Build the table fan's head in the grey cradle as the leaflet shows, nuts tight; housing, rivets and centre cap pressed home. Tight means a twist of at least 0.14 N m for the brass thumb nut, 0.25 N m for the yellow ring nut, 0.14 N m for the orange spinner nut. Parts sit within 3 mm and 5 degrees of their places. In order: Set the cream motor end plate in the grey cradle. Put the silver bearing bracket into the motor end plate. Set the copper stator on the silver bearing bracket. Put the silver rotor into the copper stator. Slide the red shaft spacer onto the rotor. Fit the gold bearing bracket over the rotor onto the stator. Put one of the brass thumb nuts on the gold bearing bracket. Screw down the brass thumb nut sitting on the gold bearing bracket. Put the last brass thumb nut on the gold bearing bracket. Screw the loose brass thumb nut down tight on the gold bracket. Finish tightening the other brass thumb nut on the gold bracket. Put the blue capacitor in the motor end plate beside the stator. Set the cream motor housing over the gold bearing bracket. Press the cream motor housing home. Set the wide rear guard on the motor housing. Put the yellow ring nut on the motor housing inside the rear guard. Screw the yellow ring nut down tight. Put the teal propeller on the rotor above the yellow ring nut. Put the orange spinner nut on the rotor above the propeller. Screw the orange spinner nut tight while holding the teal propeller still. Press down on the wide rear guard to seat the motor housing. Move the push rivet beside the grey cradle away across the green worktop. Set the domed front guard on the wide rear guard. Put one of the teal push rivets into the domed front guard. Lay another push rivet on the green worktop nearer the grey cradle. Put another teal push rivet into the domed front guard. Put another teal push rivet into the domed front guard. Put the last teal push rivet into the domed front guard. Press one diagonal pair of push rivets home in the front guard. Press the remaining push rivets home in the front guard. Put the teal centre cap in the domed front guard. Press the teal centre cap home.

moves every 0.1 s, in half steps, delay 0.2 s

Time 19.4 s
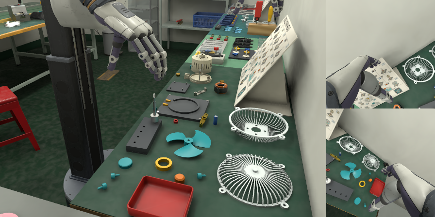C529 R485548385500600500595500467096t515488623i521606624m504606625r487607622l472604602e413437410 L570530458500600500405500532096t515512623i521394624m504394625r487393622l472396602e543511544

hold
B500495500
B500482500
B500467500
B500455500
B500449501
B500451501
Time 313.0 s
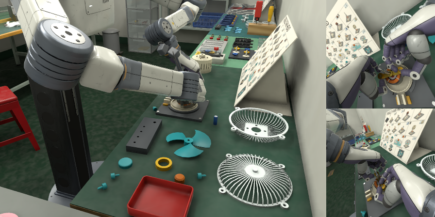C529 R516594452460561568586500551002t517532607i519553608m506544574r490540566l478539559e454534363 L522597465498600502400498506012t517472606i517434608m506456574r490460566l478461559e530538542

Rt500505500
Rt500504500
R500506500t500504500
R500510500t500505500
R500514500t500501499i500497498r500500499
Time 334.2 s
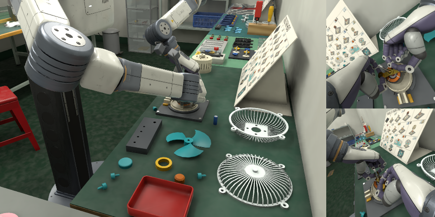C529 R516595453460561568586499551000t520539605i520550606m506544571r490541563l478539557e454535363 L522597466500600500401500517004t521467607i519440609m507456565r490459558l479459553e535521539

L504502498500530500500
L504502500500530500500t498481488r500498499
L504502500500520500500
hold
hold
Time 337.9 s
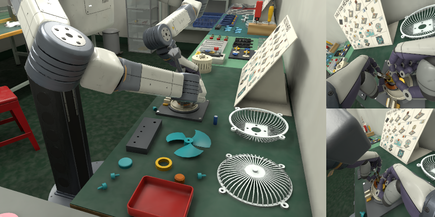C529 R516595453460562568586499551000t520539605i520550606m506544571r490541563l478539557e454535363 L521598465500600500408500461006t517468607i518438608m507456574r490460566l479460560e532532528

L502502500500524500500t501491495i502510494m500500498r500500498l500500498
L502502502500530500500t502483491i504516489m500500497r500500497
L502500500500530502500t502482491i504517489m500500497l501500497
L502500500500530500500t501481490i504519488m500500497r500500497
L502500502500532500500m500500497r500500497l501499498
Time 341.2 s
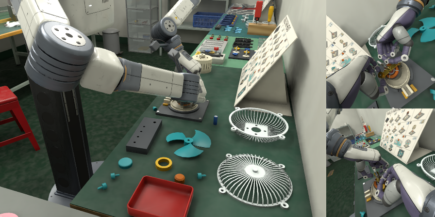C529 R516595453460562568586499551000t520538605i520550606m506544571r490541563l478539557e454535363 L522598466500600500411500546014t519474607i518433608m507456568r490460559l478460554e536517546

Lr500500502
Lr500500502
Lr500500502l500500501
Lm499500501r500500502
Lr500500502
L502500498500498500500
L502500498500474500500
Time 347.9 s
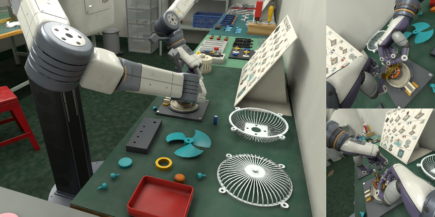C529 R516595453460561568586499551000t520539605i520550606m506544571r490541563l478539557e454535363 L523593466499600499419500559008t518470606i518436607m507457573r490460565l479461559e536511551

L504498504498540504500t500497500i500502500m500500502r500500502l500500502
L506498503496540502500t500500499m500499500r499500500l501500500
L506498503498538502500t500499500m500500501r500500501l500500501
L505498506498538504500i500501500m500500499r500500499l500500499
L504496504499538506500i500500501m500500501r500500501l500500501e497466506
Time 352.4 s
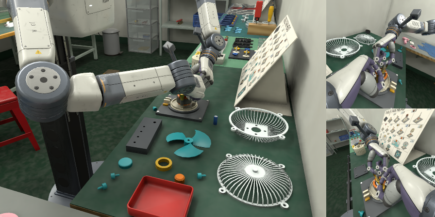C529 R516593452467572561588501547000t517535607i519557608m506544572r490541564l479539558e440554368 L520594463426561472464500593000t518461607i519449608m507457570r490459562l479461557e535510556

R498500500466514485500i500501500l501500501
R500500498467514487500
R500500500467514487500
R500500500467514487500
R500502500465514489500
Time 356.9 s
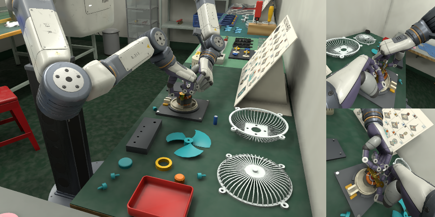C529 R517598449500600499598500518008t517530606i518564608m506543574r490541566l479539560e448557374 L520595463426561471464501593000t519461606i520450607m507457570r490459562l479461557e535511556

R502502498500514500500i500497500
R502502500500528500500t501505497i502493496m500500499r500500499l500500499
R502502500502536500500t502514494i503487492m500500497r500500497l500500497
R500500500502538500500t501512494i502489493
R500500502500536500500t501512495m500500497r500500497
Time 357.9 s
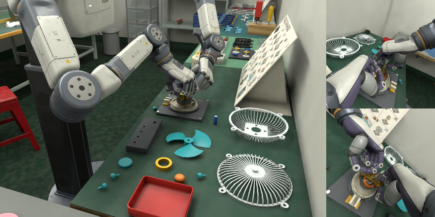C529 R516598449501600500596499473004t516533606i519560608m506544568r490541561l479540555e451565384 L520595463426561471464501593000t519461606i520450607m507457570r490459562l479461557e535511556

R502500500498538502500m500500497r500501497l500500498
R502500500498538502500
R502500500500538500500i504482487m500501498l500501498e516514537
R502500502500538500500e523502528
R504500504502534500500r499501499e564454494
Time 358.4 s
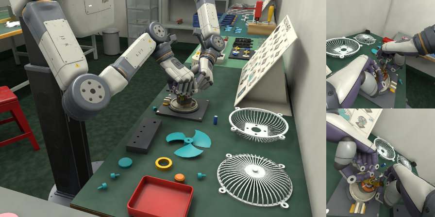C529 R516598449500600499582500443004t516533606i518560608m506544564r490541557l479541552e453570394 L520595463426561471464501593000t519461606i520450607m507457570r490459562l479461557e535511556

R505500506502530500500e607390463
R504502500500532502500e615370467
R504502498498536502500e594388493
R502502498498530502500e561428506
R504502498500516502500
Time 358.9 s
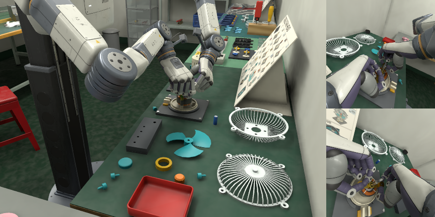C529 R516598450501600500562499422004t514533606i518560608m506545563r490542556l478542551e471555391 L520595463426561471464501593000t519461606i520450607m507457570r490459562l479461557e535511556

Rt508517490r500501499
L500518502
hold
hold
Rt505513494i502486492
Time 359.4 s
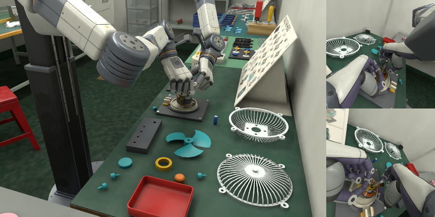C529 R516598449501600499554499416004t514533606i518560608m506545563r490543556l478542551e478546392 L520595463426561471464501593000t519461606i520450607m507457570r490459562l479461557e535511556

Rt502504498i501496498
Rt500499500i501501500
Rt500496501i500504500
Rt500495501i500505500
hold
Rt500498499i499503500m500500501r500500501
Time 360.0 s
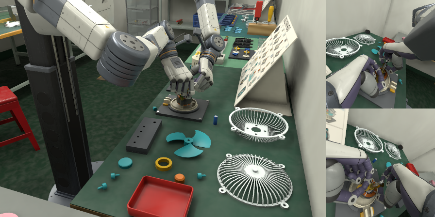C529 R516597449501600499554499416008t514531607i518562608m506545563r490543556l478542551e478546392 L520595463426561471464501593000t519461606i520450607m507457570r490459562l479461557e535511556

Rt502500499m500499505r500499502l501498503
Rm500498507r500498506l501498506
Rt503500500i500500499m500499507r500499504l500499504
Rt502500500m500500506l500499502
Rr500498503l500500502
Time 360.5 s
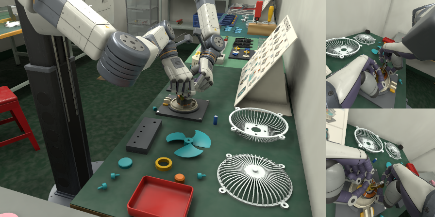C529 R516598449500600499554499416012t516528606i517566608m506543569r490541560l479540555e478546392 L520595463426561471464501593000t519461606i520450607m507457570r490459562l479461557e535511556

Rr500498504
Rm500500501
Rr500500502l500500502
hold
R502500500500480500500r500501501e509468485
R502502500500448500500r500501501l501500501e508440461
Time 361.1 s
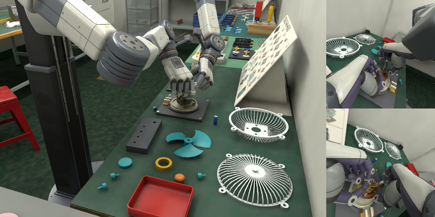C529 R516598449500600499554499416012t517528606i518566607m506543574r490539565l478539558e478546392 L520595463426561471464501593000t519461606i520450607m507457570r490459562l479461557e535511556

R502502498500426502500
R502502496500416502500
R502500498500416502500
R502500498500416502500
R502502500500416502500
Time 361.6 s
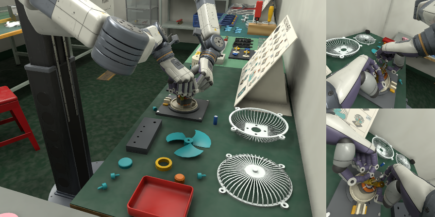C529 R516598449500600499585499448012t517528606i518566607m506543574r490540566l479539559e477535383 L520595463426561471464501593000t519461606i520450607m507457570r490459562l479461557e535511556

R504502498502416500500
R506500497502438500500e472460463
R510500497502468500500
R510502501
hold
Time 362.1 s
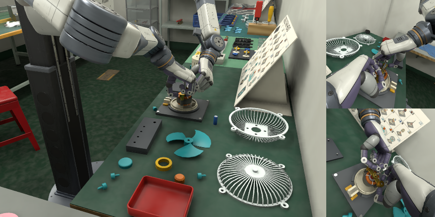C529 R516598449500600499599500514012t517528606i518566607m506543574r490540566l479539559e469524370 L520595463426561471464501593000t519461606i520450607m507457570r490459562l479461557e535511556

hold
hold
R506502497502502502500t500505500i500495500
hold
Rt501500500
R506502499500502500500t500499499i500495500
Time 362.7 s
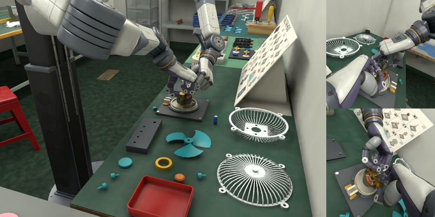C529 R517598449500600500598500518011t517528606i518565607m506543574r490540566l479539559e469523369 L520595463426561471464501593000t519461606i520450607m507457570r490459562l479461557e535511556

R506502499500512500500
R504502500500524500500i501495500
R502500502500530500500i501495500
R502502502500530500500i500495500e516516521
R502502502500530502500i500500499
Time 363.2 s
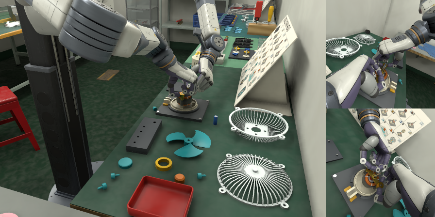C529 R517598449500600500600500510008t517528606i518558608m506543574r490540566l479539559e469525370 L520595463426561471464501593000t519461606i520450607m507457570r490459562l479461557e535511556

R502502502500530502500t501509497i501493495m500500499r500500499l500500499
R502502502500532500500t502517493i503487490m500500497r500500497l500500497
R502502502500532500500t503521490i504482487
R504502502498532500500m500500497r500500497
R506504501498532502500i504480485m500500497r500500497l501501498e521514528
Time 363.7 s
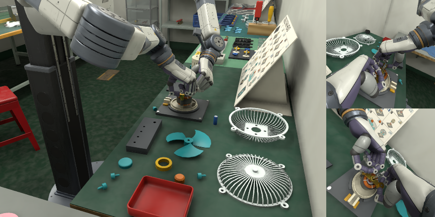C529 R517598449500600501599500483006t516530607i518557608m506543573r490540565l479539558e472529375 L520595463426561471464501593000t519461606i520450607m507457570r490459562l479461557e535511556

R506504501500532502500t506519488m500500497l501501498
R506504499500532500500m500500497r500500497l501501498
R506504499500532500500m500500497r500500497l500500498
R506504499500532502500
R506504499500532502500m500500497r500501497l500500498
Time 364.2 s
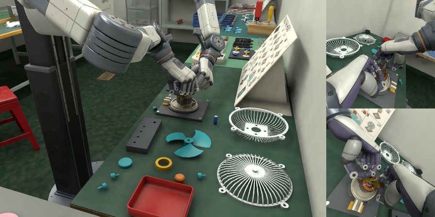C529 R517597450500600501590500457005t512531607i519558609m506543568r490540561l479540555e476534380 L520595463427561471464501593000t519461606i520450607m507457570r490459562l479461557e535511556

R506504499498530502500
R506504499498520502500
Rt509519487m500501498r500501499l500501499
hold
hold
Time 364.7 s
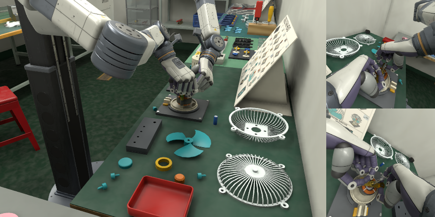C529 R517597450500600500578500437004t513531608i519558609m506543564r490541557l479540552e478538386 L520595463426561471464501593000t519461606i520450607m507457570r490459562l479461557e535511556

R504502500i504480486m500501500r499501499l500501499
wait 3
Rt506512494i502487492
Rt501502499i500497499
Rt500498500i500502500
Rt500495501i500504500
Rt500494499i499509499m500499502r500499502l500499501
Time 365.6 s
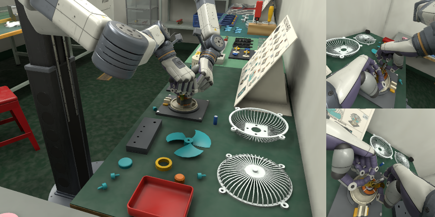C529 R517597450499600500577500437006t513531608i518558609m506545563r490542556l478542551e478539386 L520595463426561471464501593000t519461606i520450607m507457570r490459562l479461557e535511556

Rt502494499m500499505r501497503l500498503
Rt503500498i499504499m500498507r500499506l501498505
Rt504503499m500499507r500499504l501499503
Ri500499500m500500506r500500503l501498503
Rr500500502l501498503
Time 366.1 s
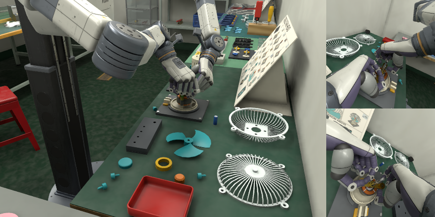C529 R517597450499600500577501436015t515525607i517567608m506543569r490540560l478540555e478539386 L520595463426561471464501593000t519461606i520450607m507457570r490459562l479461557e535511556

Rm500500503r500500502
Rr500500502
Rm500500501r500500502l500500501
Rr500500502l500501501
hold
R502502498500498500500r500500501l500501501
R504502498500474500500
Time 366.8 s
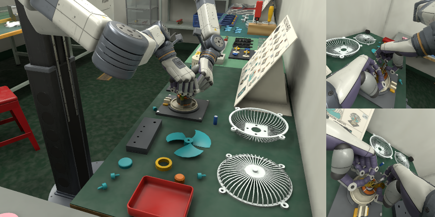C529 R517597450499600500577501436011t517528607i517566608m506543574r490540565l479539559e478539386 L520595463426561471464501593000t519461606i520450607m507457570r490459562l479461557e535511556

R504504498500444500500
R504504498502424500500e472454442
R504502498502418500500
R502500498500416500500
R502500498500418500500e465448447
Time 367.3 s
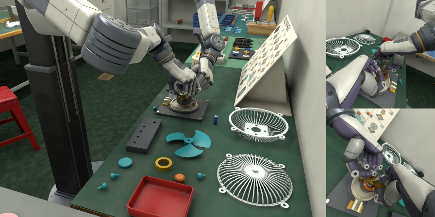C529 R517598450499600500596501471012t518528607i517566608m506543574r490540566l479539559e475534379 L520595463426561471464501593000t519461606i520450607m507457570r490459562l479461557e535511556

R503502494502444500500t499501499
R503504494502476500500
R504504496
hold
hold
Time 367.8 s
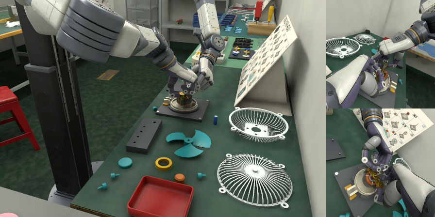C529 R517598449500600500598500518012t517528606i517566608m506543574r490540566l479539559e468524369 L520595463426561471464501593000t519461606i520450607m507457570r490459562l479461557e535511556

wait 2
R502502498500498500500i501495500
R502500500
Rt500500501i501494499
R504500500500502500500t500500501i500494499
R502502500500512500500t500499500i500495500
R502502500500522500500t500500499i500495500
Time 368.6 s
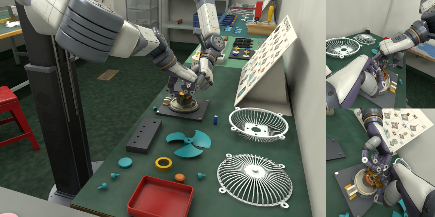C529 R517598449500600500598500518009t517528607i518561608m506543574r490540566l479539559e468524369 L520595463426561471464501593000t519461606i520450607m507457570r490459562l479461557e535511556

R502502502500530500500i500498500
R502502502500532500500t501508497i501494496m500500499r500501499l500500499e516516519
R500502502500530500500t501514495i502490493m500500497r500500497l501500497
R502502502500530502500t502519492i503485490
R504502502500530502500t503519490i504482487m500500497r500500497
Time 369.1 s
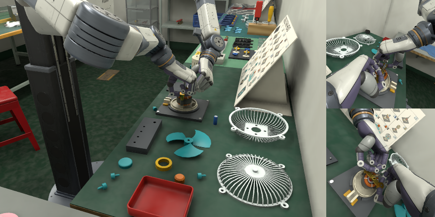C529 R517598449501600500600499497006t517529606i518557608m507543574r490540565l478539559e470528372 L520595463426561471464501593000t519461606i520450607m507457570r490459562l479461557e535511556

R504504500500532500500t504519489i505480486m500500497r500500497l501500498
R504504500500532500500m500500497l500500498
R506504499500532500500i504480486m500500497r500500497l500500498e516516524
R506504499500532502500m500500497r500500497l500500498
R506504499500532502500
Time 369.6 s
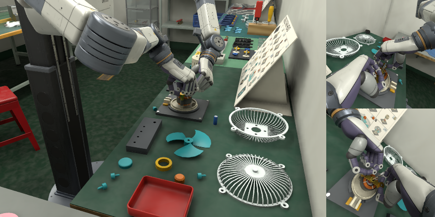C529 R517597450501600500596500471005t514531607i518559609m507543569r490540561l479539555e473533377 L520595463426561471464501593000t519461606i520450607m507457570r490459562l479461557e535511556

R506504497500532502500m500500497r500501498l500501498
R506504497498532500500
R504504498498534500500
R504504498500532500500t509519488m500501498r499501499l500501499
R504506498500520502500
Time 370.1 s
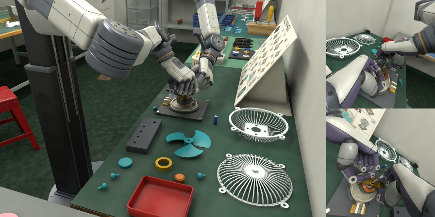C529 R517597450501600500584499446005t512532607i519559609m507543565r490541558l479540552e476537382 L520595463426561471464501593000t519461606i520450607m507457570r490459562l479461557e535511556

hold
Rt510519488m500501499r500501499l500501499
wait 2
Rt505510495i502489494
Rt499500500i500499500m500499500r500499500l500499501
Rt499498500i500502500
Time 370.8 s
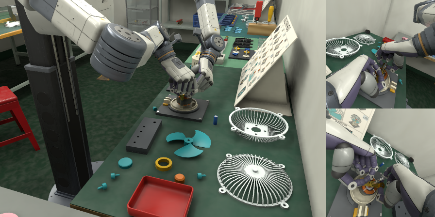C529 R517597450501600500578499437006t513531608i519559609m507545563r490542556l478542551e477540386 L520595463426561471464501593000t519461606i520450607m507457570r490459562l479461557e535511556

Rt498495501i499505500
Rt500494500i498509499m500499503r500499502l500500502
Rt503494500i499506499m500499506r500499503l501498503
Rt504500498i499503499m500498507r500501505l501498505
Rt504503498m500500506r500500506l501499504
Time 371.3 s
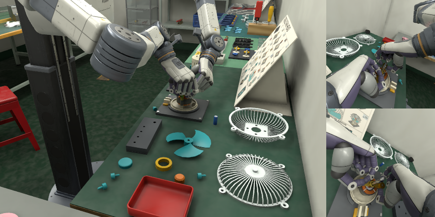C529 R517598450500600500578500437012t512527608i518563609m507544563r490541557l478541552e477540386 L520595463426561471464501593000t519461606i520450607m507457570r490459562l479461557e535511556

Ri500499500m500501506l501500504
Rr500499504
Rt501501500r500500502l500500502
Rr500500502
hold
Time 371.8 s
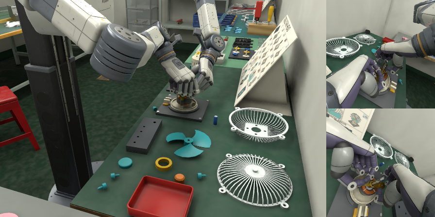C529 R517598450500600500578500437012t517528606i518566608m507544573r490540564l479539558e477540386 L520595463426561471464501593000t519461606i520450607m507457570r490459562l479461557e535511556

hold
R504500500500468500500e496474476
R504502500500436500500
R504500498500420500500
R502500498500418500500e468448441
R502500498500418500500
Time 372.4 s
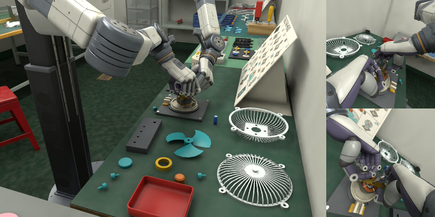C529 R517598450500600500592500461012t518528606i518565608m507544574r490540566l478539559e476536381 L520595463426561471464501593000t519461606i520450607m507457570r490459562l479461557e535511556

R502500498500422502500
R504500496502450502500
R506500495502478500500
hold
hold
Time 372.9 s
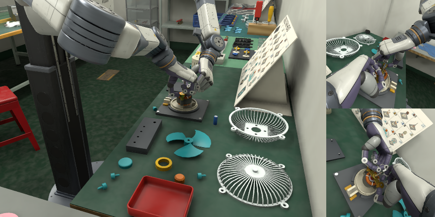C529 R517598449500600500599500517012t518528607i518565608m507544574r490540566l478539559e469525369 L520595463426561471464501593000t519461606i520450607m507457570r490459562l479461557e535511556

Rt500501500
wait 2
Ri500495500
R502502500500500502500
Ri501495500
R502502500500502502500i501494500
R502502500500512500500i501495500e507502505
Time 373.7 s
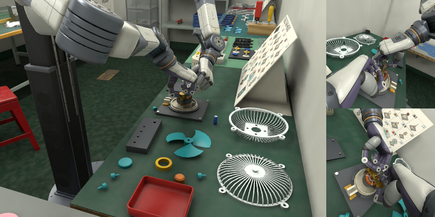C529 R517598449500600500598500518010t518528607i518561608m507544574r490540566l478539559e468525369 L520595463426561471464501593000t519461606i520450607m507457570r490459562l479461557e535511556

R502502500500524500500i501495500
R502502500500530500500t500505498i500496497
R502502502500530500500t501513495i502489493m500500498r500500498l501500498
R502502502500530500500t502520490i503483488m500500497r500500497
R504502502500530500500t503520489i504482487l501500497
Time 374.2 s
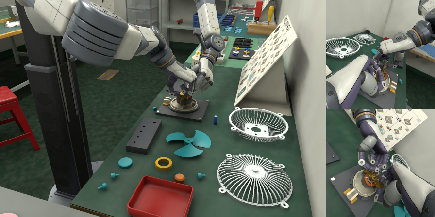C529 R517598449500600500600500501006t517529607i518557608m507544574r490540566l478539559e469527371 L520595463426561471464501593000t519461606i520450607m507457570r490459562l479461557e535511556

R504502504500530500500t503521488i504479486m500500497r500500497e518514522
R504502504500530500500m500500497r500500497l501500498
R504504502500530502500t505521487i504479485m500500497l500500498
R504504502500532502500m500500497r500500497l500500498
R504504500500532502500
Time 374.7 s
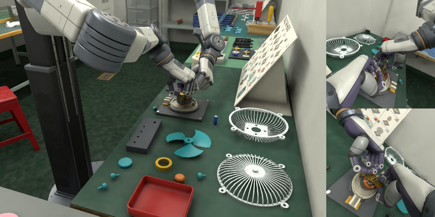C529 R517598450500600500597500475004t514532607i519558609m507544569r490540561l479539556e473531376 L520595463426561471464501593000t519461606i520450607m507457570r490459562l479461557e535511556

R504504500500532502500t508521487m500500497r500501497l500501498
R504504500500532502500e515516527
R504504500500532500500m500500497r500501498l500501498
R504504500500532502500
R504504500498530502500t511521486i504479485m500501498r499501499l500501499
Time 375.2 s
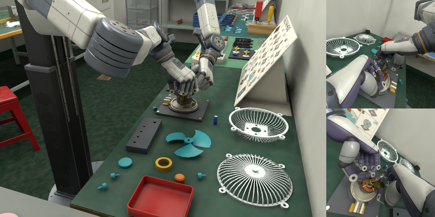C529 R517598450500600501587500450004t511532607i519558609m507544565r490541558l479540553e476536381 L520595463426561471464501593000t519461606i520450607m507457570r490459562l479461557e535511556

R504504500498520502500
R504504500500510502500
Rt512521486r500501499l500501499
hold
hold
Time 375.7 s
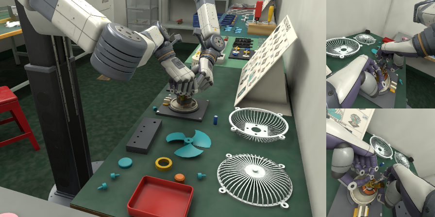C529 R517598450501600500577500437004t510532607i519558609m507545563r490542557l478541552e477540386 L520595463426561471464501593000t519461606i520450607m507457570r490459562l479461557e535511556

Rt507511494i501489494
Rt499500500i500499500r500500501l500499501
Rt500498500i500502500
R504504498t501495500i501504500
Rt503493499i499509499m500499503r500499502l500500501
Rt506494500i499507499m500499507r500498503l501498503
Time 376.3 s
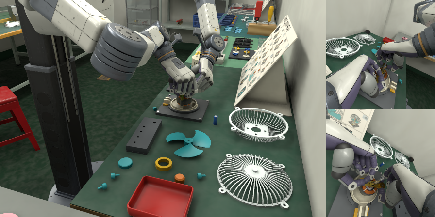C529 R517598450500600500577500437005t509531608i518559609m507545563r490542557l478541551e477540386 L520595463426561471464501593000t519461606i520450607m507457570r490459562l479461557e535511556

Rt506498499i499503499m500498507r500498506l501499503
Rt505502500m500499507r500499505l501498505
Rm500500505r500500504
Rt502503500r500501503l500499504
Rr500500502l500500502
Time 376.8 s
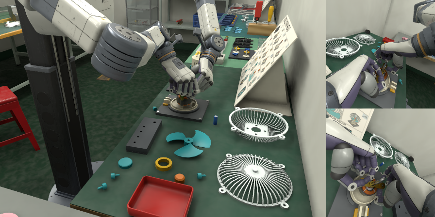C529 R517598450500600500577500436014t516525607i518566608m507543570r490540562l478540555e477540386 L520595463426561471464501593000t519461606i520450607m507457570r490459562l479461557e535511556

Rr500500502
Rl501500501
hold
Rm499500501
R502500498
R502498498 L498514502
R502492498 L500508504e499506506
R502474500 L505494506t498501501i499496501m500500501r500500501e497500514
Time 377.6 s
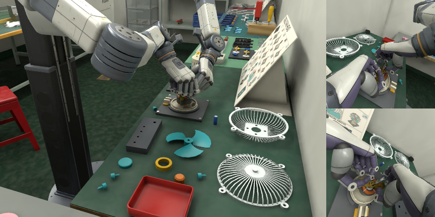C529 R517598450500600500577500436011t518529607i518566608m506543574r490540566l479539559e477540386 L520595463426561471464501593000t519461606i520450607m507457570r490459562l479461557e535511556

R502456500e510476497 L511476507t498507501i498489501m499500502r500500502l500500502e496490520
R502440500e512466497 L519452508502498500500t499511501i498485500r500501503e496472524
R500436500e516454496 L525440512502496498500t500510500m500500502r500500502e493462531
R500448500e518454498 L522446516505492493500m500500502r500500502l500500501e495452531
R500466500e514462499 L518460520511486491500r500500501e491444527
